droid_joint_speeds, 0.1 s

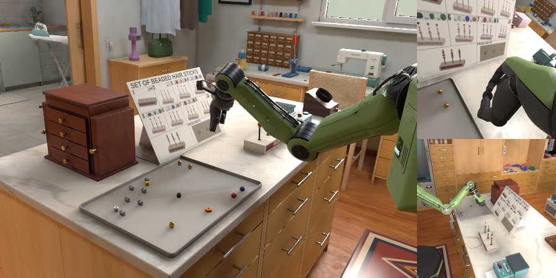R joints 39 33 90 -110 63, 570 -451 136, 12 9 -99, 23 -97 -6, 5, tips 18 32 106, 18 60 108, 7 43 67, -10 41 60. Torso joints 711. Base. Camera 334 673 551, 20 -91 -36, -97 -23 4

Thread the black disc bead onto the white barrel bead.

[0.08, 0.36, -0.25, 0.02, 0.39, 0.97, 0.000, 0.000, 0.000, 0.000, 0.000, 0.000, 0.000, 0.000, 0.000, 0.000, 0.000, 0.000, 0.000, 0.000, 0.000, 0.00]
